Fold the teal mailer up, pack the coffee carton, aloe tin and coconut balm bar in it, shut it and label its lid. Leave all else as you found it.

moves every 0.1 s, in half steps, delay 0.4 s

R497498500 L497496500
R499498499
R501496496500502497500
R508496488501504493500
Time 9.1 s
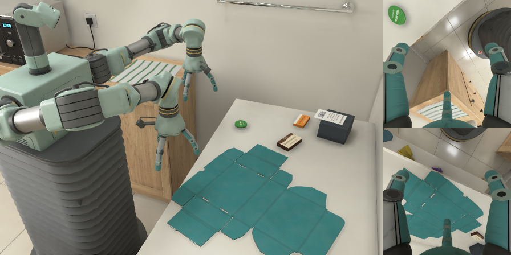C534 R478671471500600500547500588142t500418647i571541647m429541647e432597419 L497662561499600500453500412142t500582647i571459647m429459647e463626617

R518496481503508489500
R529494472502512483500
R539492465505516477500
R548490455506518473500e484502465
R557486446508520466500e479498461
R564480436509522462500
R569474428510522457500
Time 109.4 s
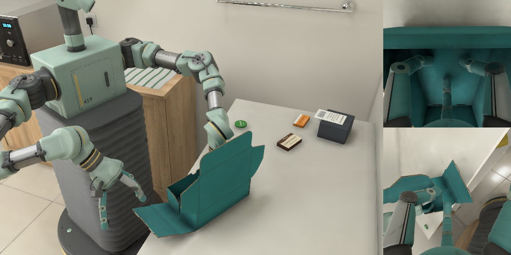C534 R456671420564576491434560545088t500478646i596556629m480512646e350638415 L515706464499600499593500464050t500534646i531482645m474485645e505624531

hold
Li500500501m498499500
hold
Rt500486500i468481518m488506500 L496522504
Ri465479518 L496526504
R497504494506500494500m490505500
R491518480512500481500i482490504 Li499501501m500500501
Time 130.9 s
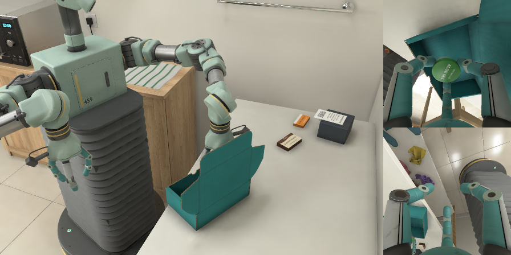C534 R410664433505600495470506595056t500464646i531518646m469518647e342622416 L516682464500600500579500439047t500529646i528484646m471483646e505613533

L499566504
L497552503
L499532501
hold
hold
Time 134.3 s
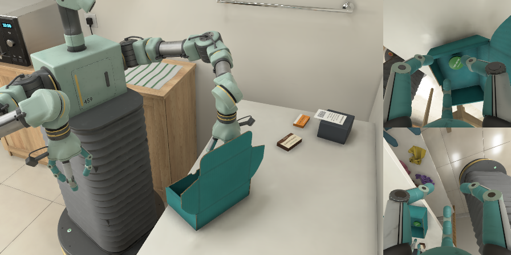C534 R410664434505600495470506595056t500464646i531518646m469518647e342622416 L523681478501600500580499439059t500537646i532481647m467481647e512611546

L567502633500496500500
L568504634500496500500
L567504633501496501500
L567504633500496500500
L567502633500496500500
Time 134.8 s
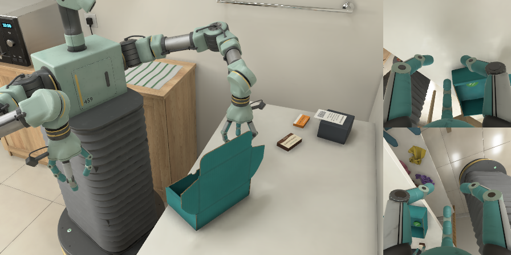C534 R410664434505600495470506595056t500464646i531518646m469518647e342622416 L537682504500600500581500442059t500537646i532481647m467481647e520610570

L567502633501496499500
L567502633501496499500
L567502630501496499500e489506572
L567504630500496500500
L567504630500496500500
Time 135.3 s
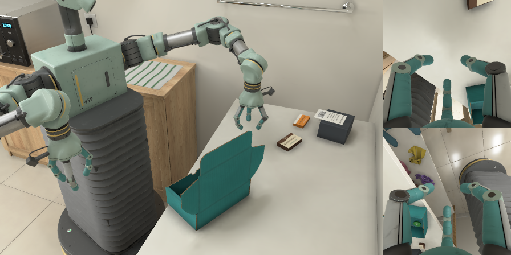C534 R411664434505600495470506595056t500464646i531518646m469518647e342622416 L550683530500600499583500444059t500537646i532481647m467481647e521612592

L565504631500496500500e491526555
L567502633503496500500e490528548
L567502633503496500500e492526537
L565502631501496499500e494516527
L565502631501496499500
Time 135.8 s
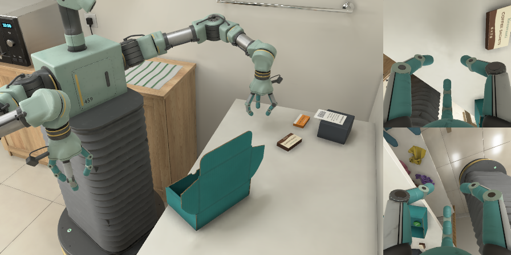C534 R411664434505600495470506595056t500464646i531518646m469518647e342622416 L565684559500600499584500446059t500537646i532481647m467481647e518615611

L565502631500496500500
L561502624500496500500
L543500591
L524498550501498499500
hold
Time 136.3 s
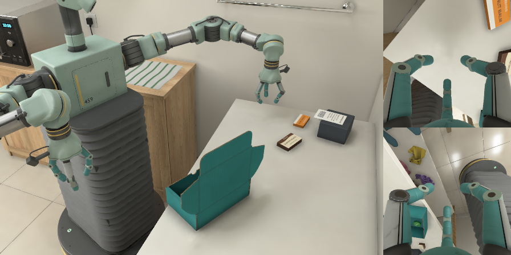C534 R411664434505600495470506595056t500464646i531518646m469518647e342622416 L578685582500600500586500448059t500537646i532481647m467481647e517618617

hold
hold
hold
hold
hold
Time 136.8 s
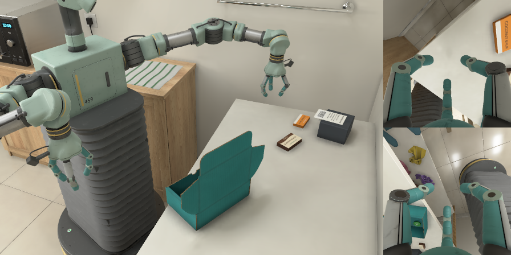C534 R411664434505600495470506595056t500464646i531518646m469518647e342622416 L585686596499600500586500450059t500537646i532481647m467481647e517620616

hold
L494494497
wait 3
B501500500
B508504497
B520510491
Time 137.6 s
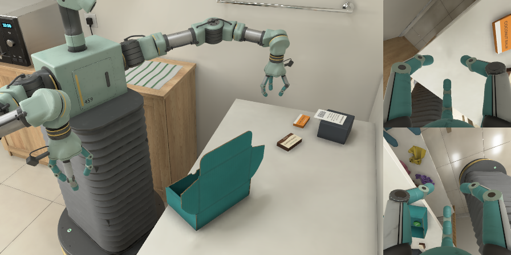C534 R411664434505600495470506595056t500464646i531518646m469518647e342622416 L585685596500600500587500450059t500537646i532481647m467481647e517620616

B532516485
B541520482
B544521481
B540519482
B531515486
B518509492
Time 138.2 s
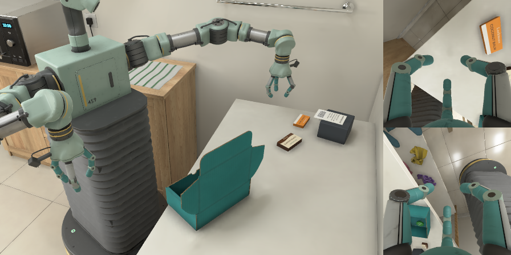C534 R415664431506600495473506596056t500464646i531518646m469518647e347622415 L592684589500600500585500448059t500537646i532481647m467481647e527620610

hold
hold
L493494502
hold
hold
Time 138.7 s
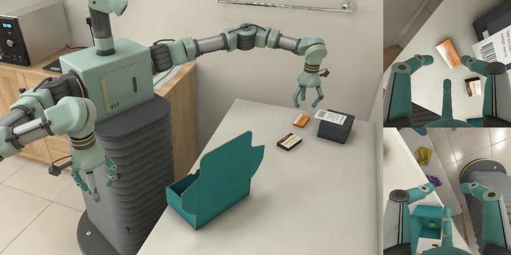C534 R429664423504600495478506597056t500464646i531518646m469518647e358622411 L615686571499600500582501443059t500537646i532481647m467481647e548620598

hold
hold
hold
hold
hold
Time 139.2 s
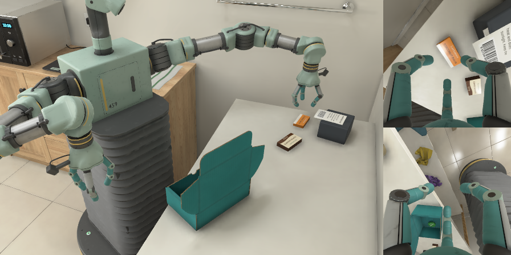C534 R428664423505600495478506597056t500464646i531518646m469518647e359622411 L614685571500600500582500443059t500537646i532481647m467481647e549620596

hold
Lt500505500i504498500m497498500
Lt500512500i510494500m490494500
hold
Li507496500
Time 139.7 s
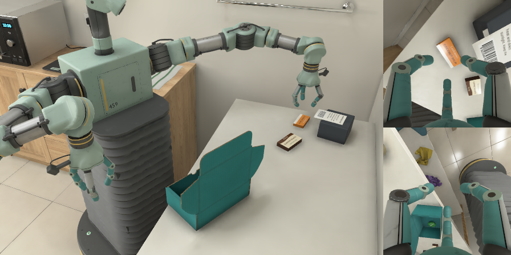C534 R428664423505600495478506597056t500464646i531518646m469518647e359622411 L614685571500600500582500443059t500537646i532481647m467481647e549620597

hold
hold
hold
hold
L494500500
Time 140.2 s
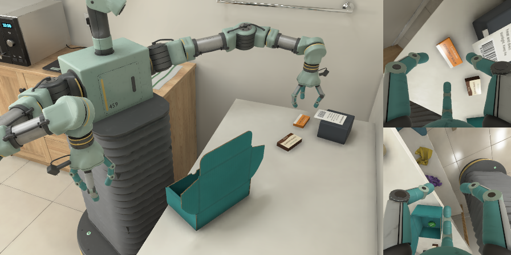C534 R428664423505600495478506597056t500464646i531518646m469518647e359622411 L614685571500600500582500443080t500548646i541476647m458476647e549620597

L491526497
L486554495
L484574493
L486578495
L487568496
L491556497
L494550497
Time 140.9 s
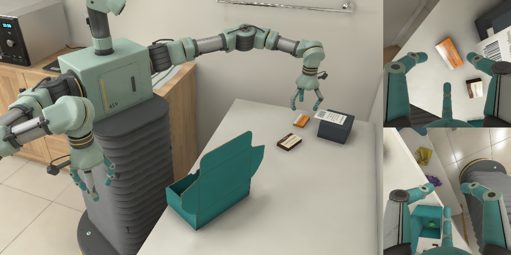C534 R428664423505600495478506597056t500464646i531518646m469518647e359622411 L613691571500600500582500443082t500549646i542475647m457476646e549621597

L500548497t500503501
L503540497t500504501
Lt500504500
hold
Lt500501499
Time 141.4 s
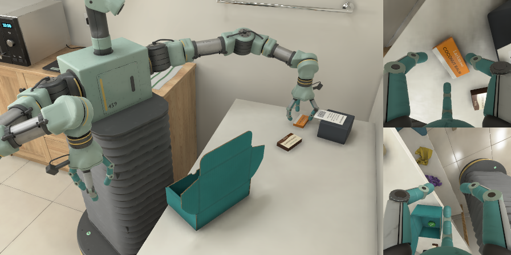C534 R427664424505600495478506597056t500464646i531518646m469518647e359622411 L611702571502600499583498444080t500546646i542475647m457476646e548627600

Lt500499499
Lt500499500i500502500
Lt500496500i497503500m503503500
Lt500488500i490506500m511506500
Lt500488500i489506500
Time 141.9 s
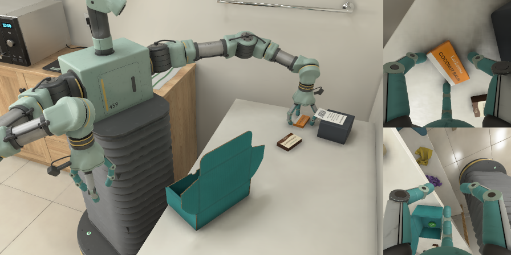C534 R428664423505600495478506597056t500464646i531518646m469518647e359622411 L612706569500600500582500443084t500551646i543474646m458474646e549629597

Lt500488500i490506500m511506500
Lt500489500i490506500m510506500
Lt500501500i490506500m499500500
Li490506500
Li489507499
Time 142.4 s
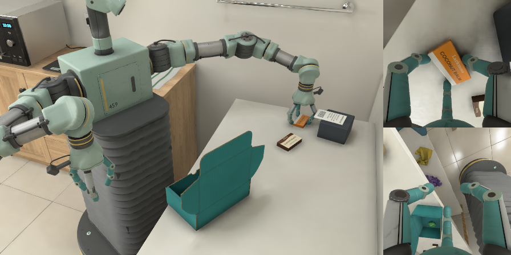C534 R428664423505600495478506597056t500464646i531518646m469518647e359622411 L612706570500600500582501443064t500539646i536479646m465480646e549629597

Li489507500
Lt500496499i497503498m504502499
Lt500490498i494505497m510506498
Lt500485497i489508495m515509496
Lt500485496i487509495
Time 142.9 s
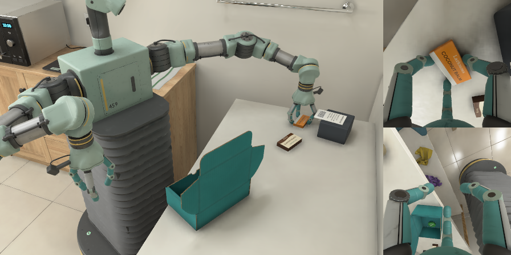C534 R428664423505600495478506597056t500464646i531518646m469518647e359622411 L612706570500600501582501443060t500541647i528483647m465480647e549629597

Lt500486497i488511495m510509497
L496492502i491512496m505508498
L496470502i497512498m502509499
L497440500
L497404500i499513497m501509498
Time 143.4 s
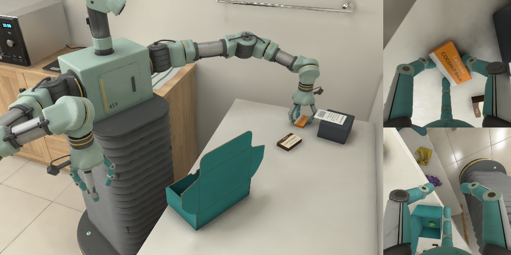C534 R428664423505600495478506597056t500464646i531518646m469518647e359622411 L612707570500600500582500443048t500539646i522483645m476483645e549629597

L494380500
L496366502i499513497m500509498
L496368502
L497402500t500484496i500512498m498509499
hold
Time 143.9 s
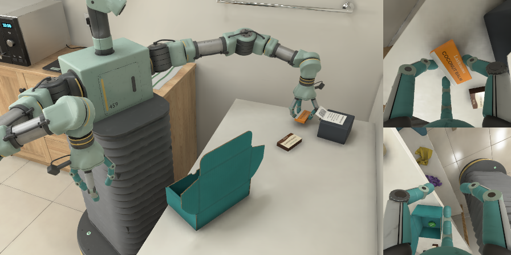C534 R428664423505600495478506597056t500464646i531518646m469518647e359622411 L612698570500600500582500443046t500540647i520485645m477484645e549626598

L497476500
Li501512498m497510499
hold
hold
L464492468500502500500
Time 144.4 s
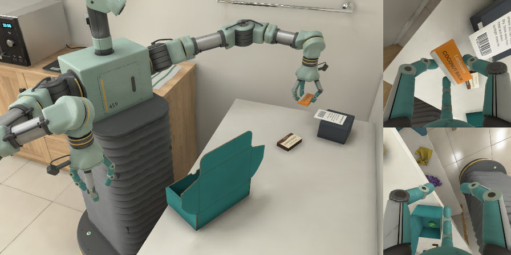C534 R428664423505600495478506597056t500464646i531518646m469518647e359622411 L612678570500600500582500443047t500541647i521485645m476485644e547617599

L431486437500504500500
L403482410
L392480402499504499500
L390480398500506500500
L390482398500506500500
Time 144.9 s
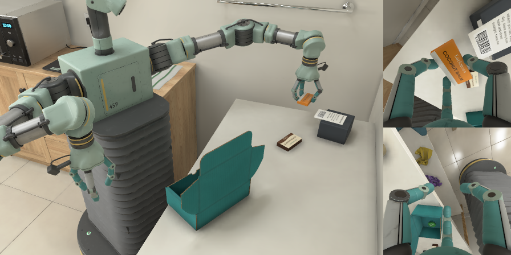C534 R428664423505600495478506597056t500464646i531518646m469518647e359622411 L610678568500600500582500443047t500541647i520486645m476485645e547617599

L390482398500506500500
L390482398499506501500
L389482399499506501500
L389482399
L389482399499506501500
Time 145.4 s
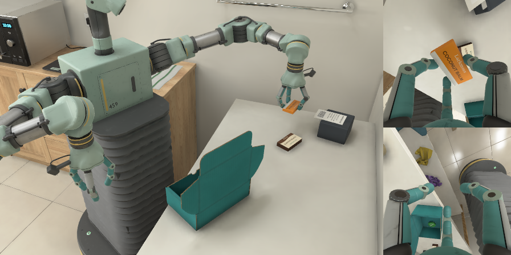C534 R428664423505600495478506597056t500464646i531518646m469518647e359622411 L590675548500600500580500440047t500541647i520486645m476485645e546615604

L390482398
L391482399499506501500
L391482399500506500500
L391482399500506500500
L390484398500506500500
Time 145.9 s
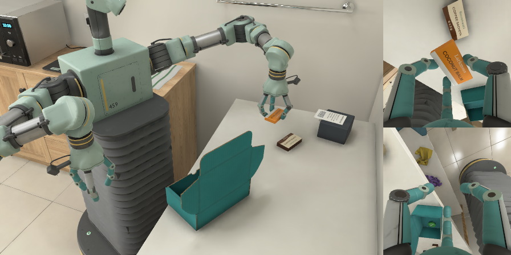C534 R428664423505600495478506597056t500464646i531518646m469518647e359622411 L569672528500600500578500437047t500541647i520486645m476485645e547612597

L391486399499506501500
L391490399499506501500
L393498398499506501500e489486379
L396506395499508501500
L397516394499510501500
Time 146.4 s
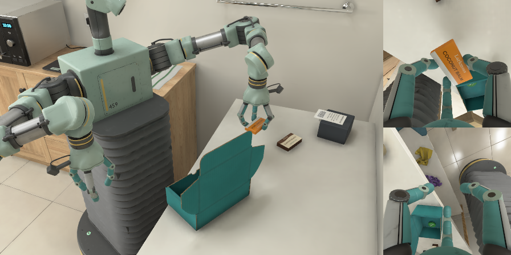C534 R428664423505600495478506597056t500464646i531518646m469518647e359622411 L548669507501600501575500434047t500541647i520486645m476485645e549608580

L400524394499510501500
L403532393500510500500
L404534395497510500500
L404534395497510500500
L404534395497510500500
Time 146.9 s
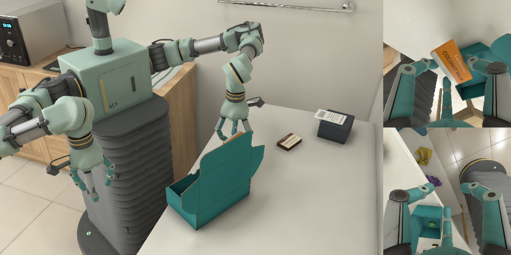C534 R428664423505600495478506597056t500464646i531518646m469518647e359622411 L527670486500600501572500430047t500541647i520486645m476485645e547606556

L404534395499512501500
L408534399500510500500
L433524428500508500500
L462512461
L486504489
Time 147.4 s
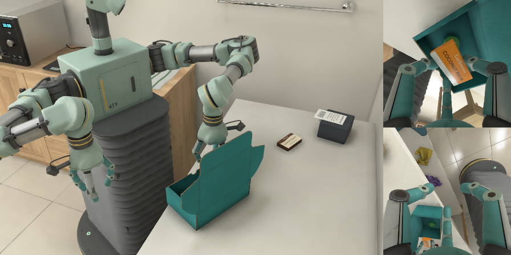C534 R428664423505600495478506597056t500464646i531518646m469518647e359622411 L507678462500600500566500425047t500541647i520486645m476485645e537611526

hold
hold
hold
hold
hold
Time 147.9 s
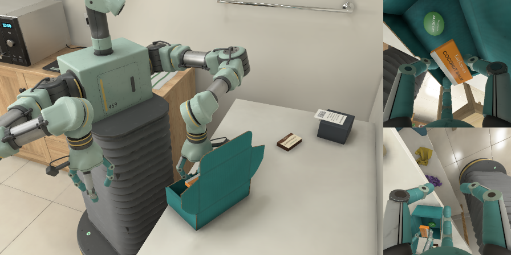C534 R428664423505600495478506597056t500464646i531518646m469518647e359622411 L498681453500600501563500423047t500541647i520486645m476485645e530613515

L502496504
L503496506
hold
hold
L500498503
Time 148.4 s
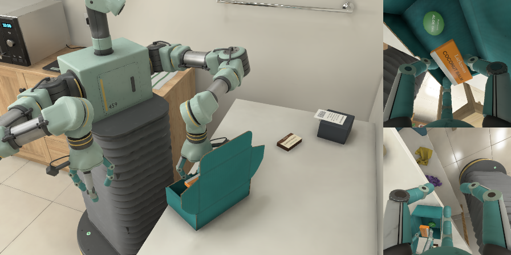C534 R428664423505600495478506597056t500464646i531518646m469518647e359622411 L498681453500600501563500423047t500541647i520486645m476485645e530613515

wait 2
L500528503500498500500
L500556503
L500582503
L500590503
L500588503497498500500
L500582503
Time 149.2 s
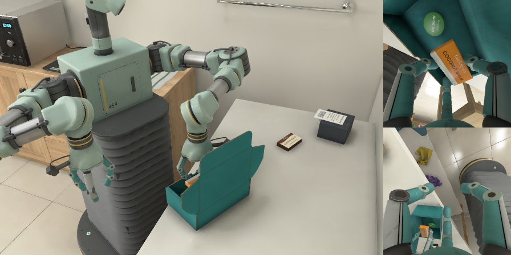C534 R428664423505600495478506597056t500464646i531518646m469518647e359622411 L499682453500600500563500423047t500541647i520486645m476485645e530614515

L499568504
L499552504
L500532503500500500500
L500514503
hold
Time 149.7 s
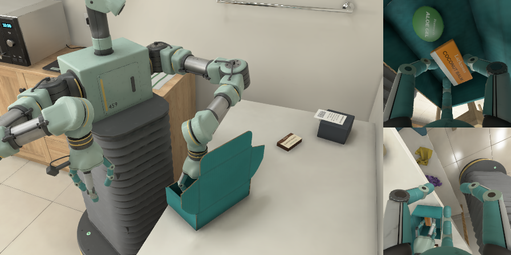C534 R428664423505600495478506597056t500464646i531518646m469518647e359622411 L499701453500600500564500424047t500541647i520486645m476485645e531627514

hold
Lt500491498i500504499m499503500
Lt500499500i499500500m500499500
Lt500501500i501499500m499499500
Lt500503500i503499500m497499500
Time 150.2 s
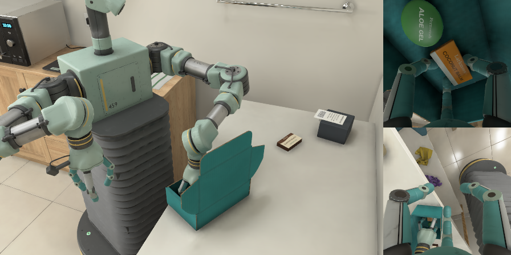C534 R428664423505600495478506597056t500464646i531518646m469518647e359622411 L499706453500600500565500424047t500541647i520486645m476485645e531629514

Lt500504500i505499500m496499500
L500500503t500506500i511496501m490496501
Li514495501m491496501
Lt500505500i511496501m493497501
Lt500503500i509497501m495498501
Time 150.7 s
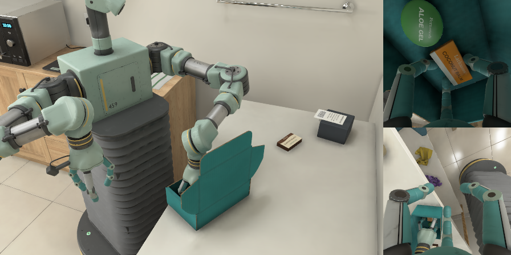C534 R428664423505600495478506597056t500464646i531518646m469518647e359622411 L499706453501600500565499424050t500542647i521484645m475483645e531629514

Lt500498500m496498501
Lt500495500i504499501m497499501
hold
Lt500499500i500501501m499500501
Lt500498500i502500501m498499501
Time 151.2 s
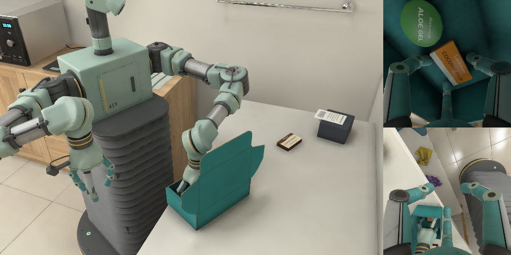C534 R428664423505600495478506597056t500464646i531518646m469518647e359622411 L499706453500600500564500424068t500549647i533480645m467480646e531629513

Lt500498500i502499501m497499501
Li503499501m497498501
L500484503m496498501
L500452503i504499501
L500414503i502499500
L500382503i500500499m500500499
L512376517
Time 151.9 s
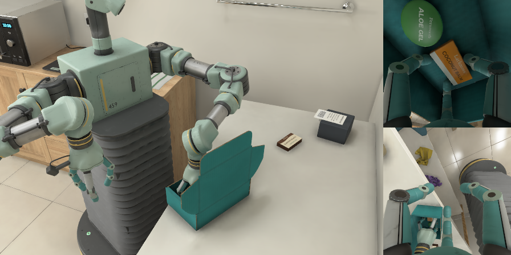C534 R428664423505600495478506597056t500464646i531518646m469518647e359622411 L499706453500600500564500424066t500543647i535479646m466480646e531629513

L535388536i499500500m501501500
L564418558
L587454577
L600482590
L606498595500498500500
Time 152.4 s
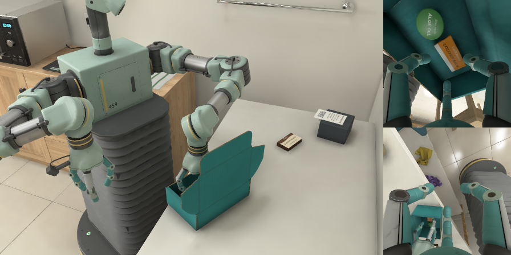C534 R428664423505600495478506597056t500464646i531518646m469518647e359622411 L499691453500600500564500424070t500543647i537479646m463478646e531619515

L607502596
L607504596
L608504598
L608504598
L607504599
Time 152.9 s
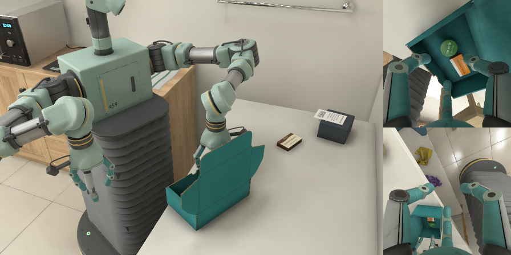C534 R428664423505600495478506597056t500464646i531518646m469518647e359622411 L515681467500600500565500424069t500543647i537479647m463479647e541612532

L607504599501498499500
L608504598
L607504596
L607504596500498500500
L607504596
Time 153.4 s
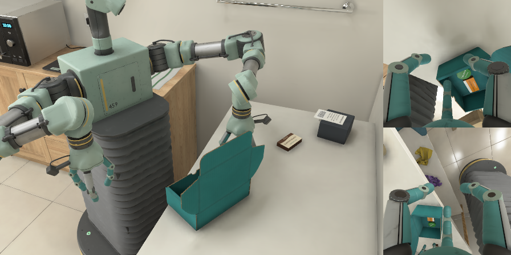C534 R428664423505600495478506597056t500464646i531518646m469518647e359622411 L538682488500600499565500424069t500543647i537479647m463479647e550613560

L608504598500498500500
L607504596
L607504596
L607504596501498499500
L607504596
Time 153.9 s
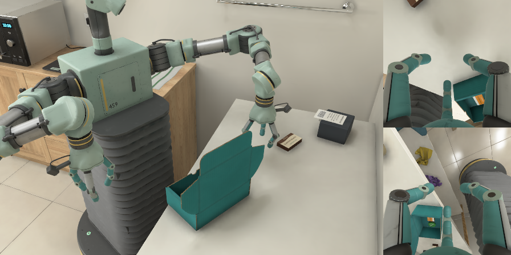C534 R428664423505600495478506597056t500464646i531518646m469518647e359622411 L558684505500600500566500425069t500543647i537479647m463479647e551615575

L606504598
L588502581
L556500554
hold
hold
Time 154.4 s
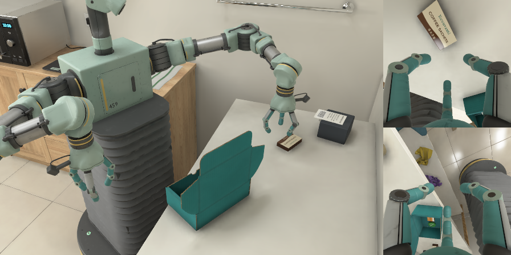C534 R428664423505600495478506597056t500464646i531518646m469518647e359622411 L579685524500600500567500426069t500543647i537479647m463479647e550617588

hold
hold
hold
hold
hold
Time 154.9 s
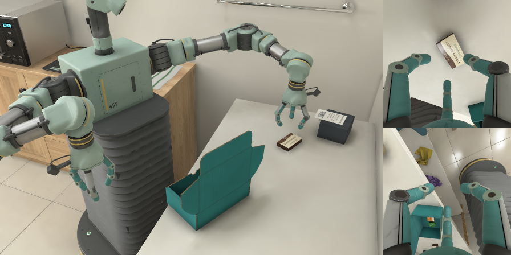C534 R428664423505600495478506597056t500464646i531518646m469518647e359622411 L591686534500600500567500426069t500543647i537479647m463479647e550619592

L496496499
hold
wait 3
Lt500508500i507496500m493496500
Lt500513500i512493500m488493500
hold
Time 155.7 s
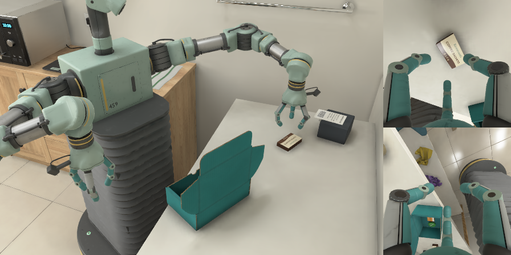C534 R428664423505600495478506597056t500464646i531518646m469518647e359622411 L591685534500600500567500426069t500543647i537479647m463479647e550619592

hold
hold
hold
hold
hold
L496514499
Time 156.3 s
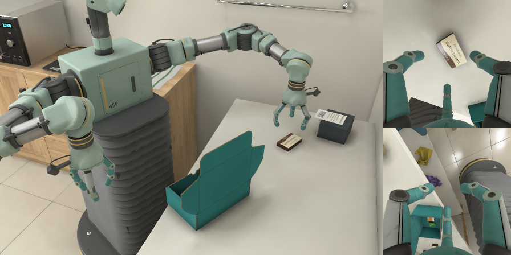C534 R428664423505600495478506597056t500464646i531518646m469518647e359622411 L591685534500600500567500426095t500555647i548472647m452472647e550619592

L494542494500502500500
L493566493500504500500
L493578493
L491574495500504500500
L494562497
L496552499e504520484
L497544500
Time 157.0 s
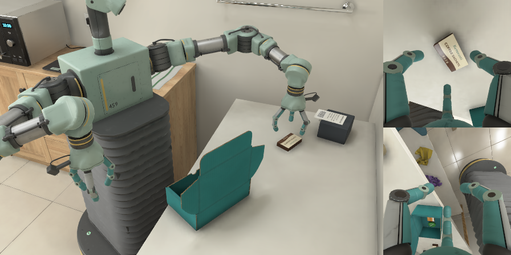C534 R428664423505600495478506597056t500464646i531518646m469518647e359622411 L590692533500600500566500425096t500555647i548472647m451472647e550621591

L497534500
L497522500
hold
hold
hold
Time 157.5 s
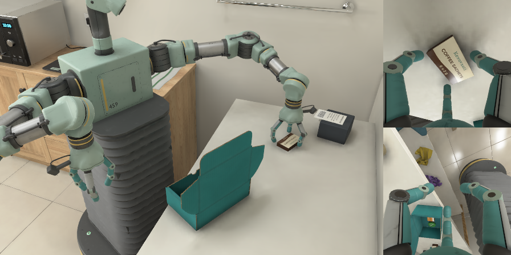C534 R428664423505600495478506597056t500464646i531518646m469518647e359622411 L590704532500600500565500424096t500555647i548472647m451472647e551626589

Lt500496500i497502500m503502500
Lt500488500i490506500m510506500
hold
Lt500489500i490506500m510506500
Lt500488500i490506500m510506500
Lt500500499i497502500m501500500
